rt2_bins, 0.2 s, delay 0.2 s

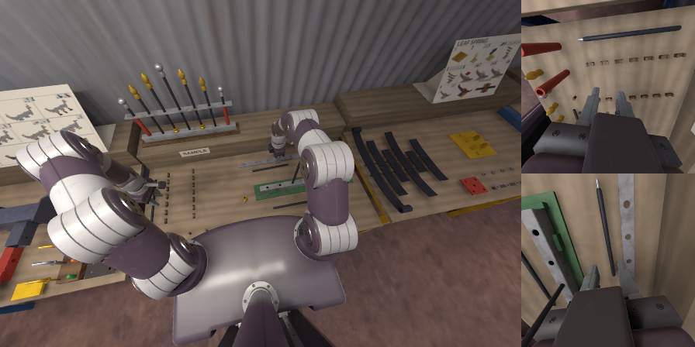R 518 -200 106, -1 0 -100, 100 4 -1, 35. L 372 387 161, 0 -1 -100, 96 -28 0, 32. Base. Camera 8 -12 906, 47 -9 -88, -19 -98 0

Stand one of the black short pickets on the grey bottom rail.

0 128 128 128 128 128 128 159 135 139 121 127 129 181 159 128 128 128
